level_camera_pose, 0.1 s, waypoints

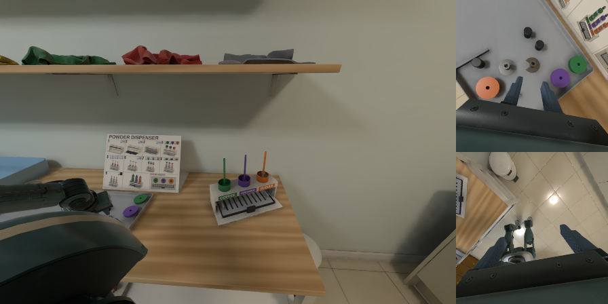R 422 56 75, 0 100 0, 83 0 -56, 110. L -475 459 395, -31 87 40, 78 -1 63, 38. Base. Head 34 27. Camera 553, 0 45 89, 100 0 0
R605514269500600500583500444110 L381615349469587540578499563038 B500500500 E500500

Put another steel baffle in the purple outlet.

L363622345462586533564499577038 B499501500 E499500
